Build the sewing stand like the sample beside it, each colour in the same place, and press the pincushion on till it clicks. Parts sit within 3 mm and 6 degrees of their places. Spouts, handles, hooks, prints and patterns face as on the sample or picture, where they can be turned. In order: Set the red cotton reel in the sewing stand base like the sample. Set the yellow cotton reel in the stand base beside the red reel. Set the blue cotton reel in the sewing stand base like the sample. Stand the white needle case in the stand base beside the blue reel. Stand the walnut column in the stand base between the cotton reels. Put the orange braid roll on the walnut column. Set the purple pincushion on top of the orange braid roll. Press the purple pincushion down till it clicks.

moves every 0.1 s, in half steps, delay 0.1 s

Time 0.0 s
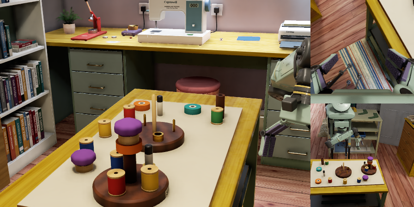C520 R573606450476592470433506574120e599591548

hold
B505500500
B518500500
B534500500
B548500500
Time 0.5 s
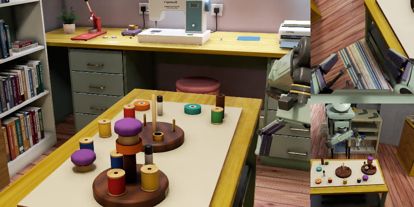C520 R567605451475592470433506574120e593591550

B553500500
B548500500
B536500499
B518500499
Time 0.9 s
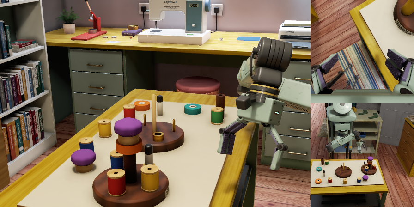C520 R546606456476592470433506574120e573591554

hold
hold
hold
hold
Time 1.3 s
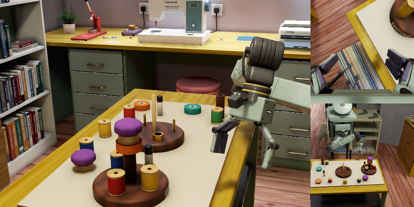C520 R546606456476592470433506574120e572591554

hold
hold
Re504490505
Re520462516
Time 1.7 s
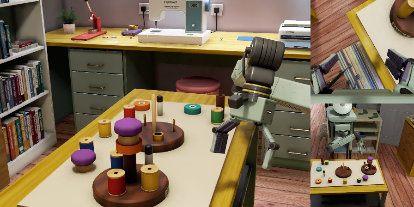C520 R546606456476592470433506574120e573590554

Re533436523
Re543424525
Re547416519
Re549416514
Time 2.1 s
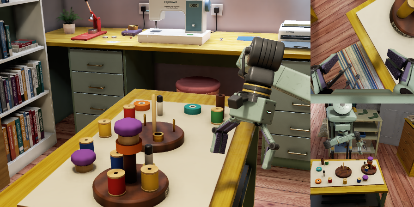C520 R546606456476592471433506574120e580575559

Re549418508
Re548422502
Re549422497
Re544430492
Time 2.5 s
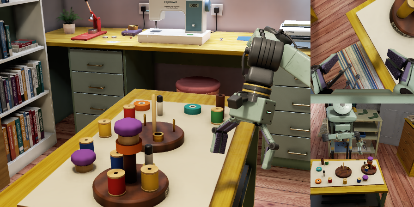C520 R546606456476592470433506574120e591558559

Re530456494
hold
hold
hold
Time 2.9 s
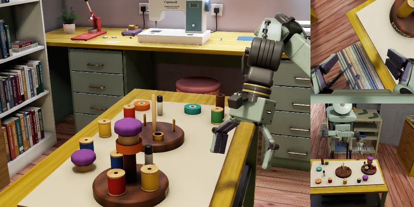C520 R546606456476592470433506574120e594552558

R504496514501502502500e501518513
R509494531502504504493e507540527
R513494553500508506500e518566542
R515496572501512508487e543564551
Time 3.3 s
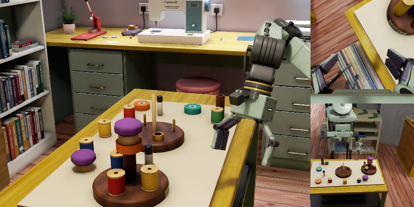C520 R547605462472592471435504576114e596560564

R513496590500516511500e575554556
R509496600498520512492e600544554
R504498609496522510500e611550549
R495498608496524510489e607552540
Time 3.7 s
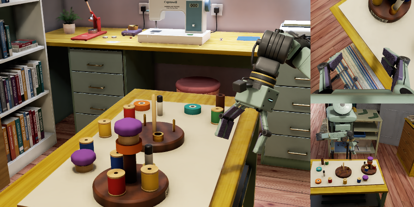C520 R549604482462589474445501584099e615571575

R485496610494528511500e603552529
R479496611495530513489e595548519
R472496609495530513500e583546513
R465498608495532515488e571536505
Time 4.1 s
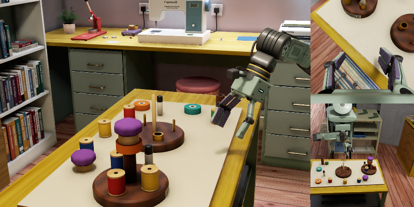C520 R545603505449583479463501593085e635582580

R459496606496534517500
R457496605498534516489
R453496600498534516500e532520500
R448496599499534518490e525512498
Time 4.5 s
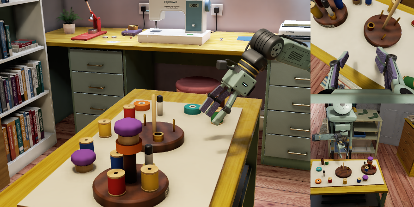C520 R536603527436576491486501599071e645589580

R446494598501534517500
R444494595501532517493
R435494594502532516500
R431496589502530516500
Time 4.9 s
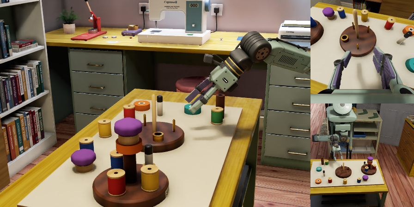C520 R525602547427568506509501600060e646591580

R424496583504530516500
R419496577504528516500e451498503
R414496568504526514500
R411498563504524514500
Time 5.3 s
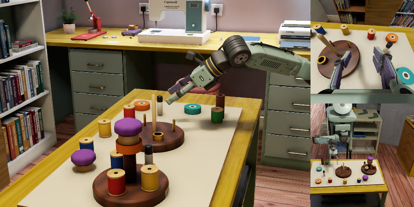C520 R508601564424561523529501596060e636592580

R415502550505520511500
R421506539506516508500
R432510528505512507500
R446516520502508506500
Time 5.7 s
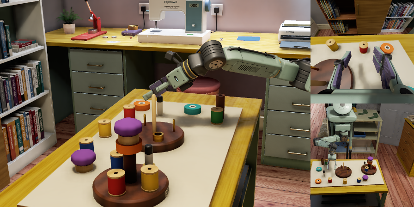C520 R493602573424556533540500592060e623592580

R460520514
R474518506
R484512504
R490508502
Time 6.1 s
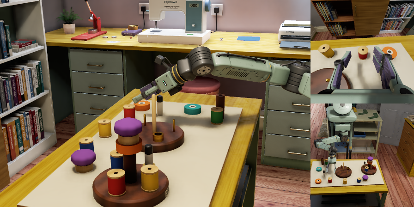C520 R487606576424555535541500591060e618595579

R494506500
hold
hold
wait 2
R490516506
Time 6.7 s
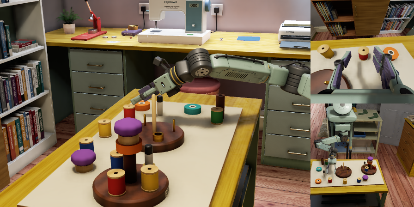C520 R486607576424554535541500591060e618595579

R480532515
R472546520
R470546521
R470540517500502500500
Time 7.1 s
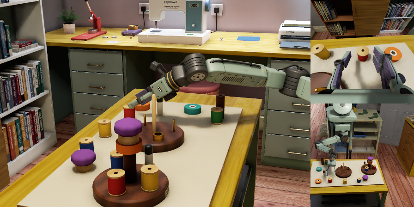C520 R482613579424555535541500591060e614599578

R473528513
R480516508
R489508505
hold
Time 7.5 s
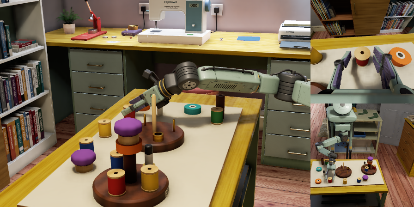C520 R477619582424555535542500591061e611601577

R498500501
R498500501500500500476
hold
hold
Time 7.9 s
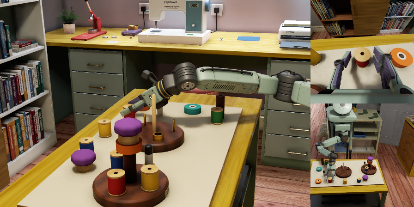C520 R476619582424555535542500591060e611601577

hold
hold
hold
R502498499
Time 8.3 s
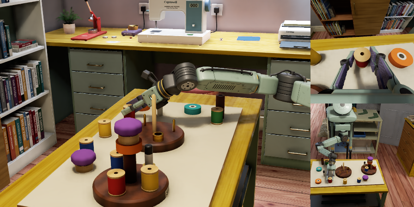C520 R476619582424555535542500591040e611601577

R501486497500498500500e505484502
R502470495500496500500
R509458485500490500500
R515452472500484500500
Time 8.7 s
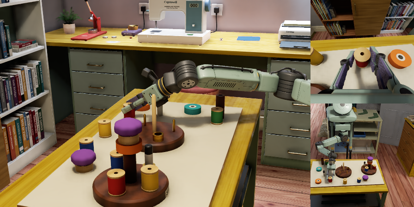C520 R477615581423555534540500592039e612598577

R518452460500476500500
R521456450500470500500
R525466444500466500500
R527472439500462500500
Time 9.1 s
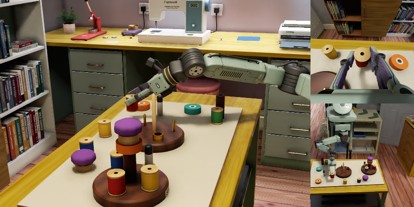C520 R481606572419554520523500597039e618594579

R527478439500464500500
R526480442498468501500
R524484449497474499500
R522484454499476498500
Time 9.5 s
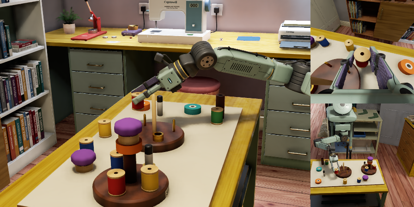C520 R486601560416554500500500600039e623595580

R517486463500482500500
R515490468500488500500
R510496476500492500500
R507502486
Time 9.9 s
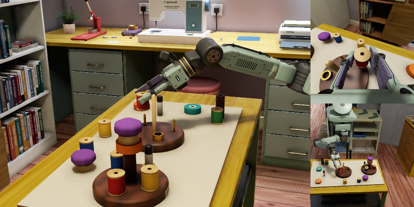C520 R490598552417555490488500599039e624595580

R504508494
R501510497
hold
R500504500
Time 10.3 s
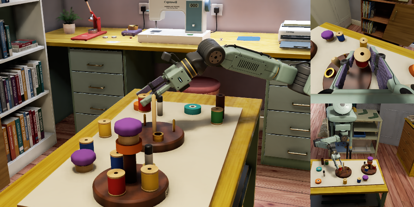C520 R491600551417555489487500599039e624596580

R500502500
hold
hold
R500502500
R498506501e500496500
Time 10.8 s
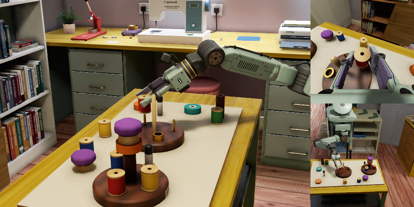C520 R491600551417555489487500599039e624596580

R499510503
R499512503
R500512500
R500512500
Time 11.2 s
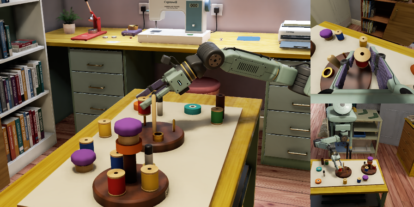C520 R490602551417555489487500599039e625597580

R500512500
R500512500
R500512500
R500512500
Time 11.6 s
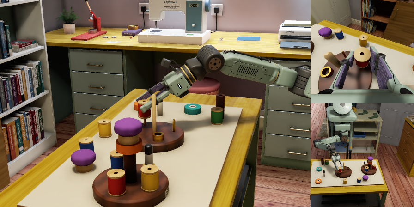C520 R490605551417555489487500599039e625599580

R500512500
R501512502
R501512502
R500512500
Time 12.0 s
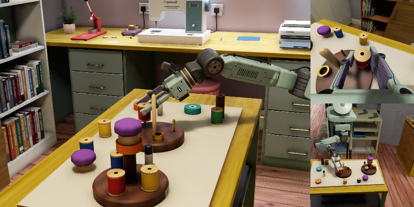C520 R490607551417555489487500599039e625600580

R500512500
R500512500
R500512500
R500512500
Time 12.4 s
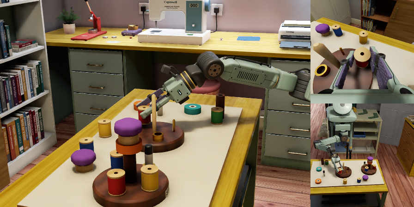C520 R490610551417555489487500599039e626602580

R500510500
R500508500
R500508500
R500508500
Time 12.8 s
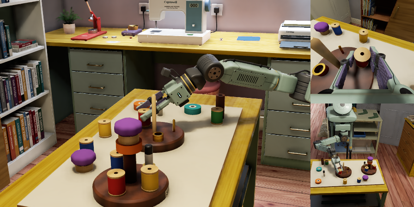C520 R490612551417555489487500599039e626603580

hold
hold
R500504500500500500510
hold
hold
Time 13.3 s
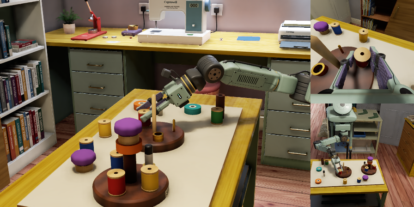C520 R490613551417554489487500599042e626604579

hold
R504496498
R516486502
R535474505e532482504
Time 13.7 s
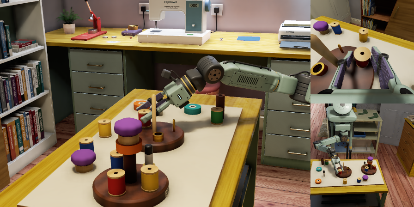C520 R491612551417554489487500599050e627603580

R555460507
R568448508
R574438511499502498500
R564428508499506498504
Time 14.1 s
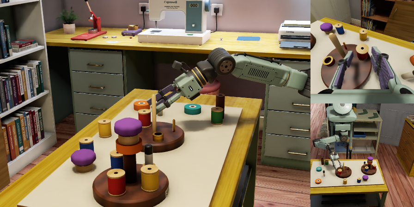C520 R503604553417554490488500599050e638599580

R538424502500514500500e523442499
R504422494500522500507
R469426487500528500500
R445436482500534500504
